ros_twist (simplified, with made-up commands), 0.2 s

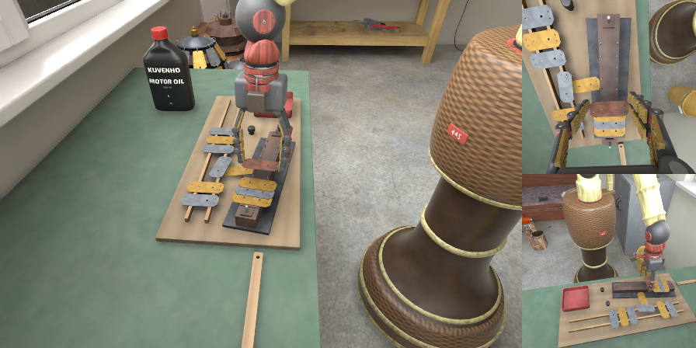R 690 -20 87, 3 5 -100, -89 46 0, 79. Camera 824 507 504, -18 -74 -65, -97 26 -2

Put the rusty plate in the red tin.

twist: {linear: {x: -0.068, y: -0.171, z: 0.031}, angular: {x: -0.03, y: 0.00, z: 0.50}}
gripper: {position: 0.075}
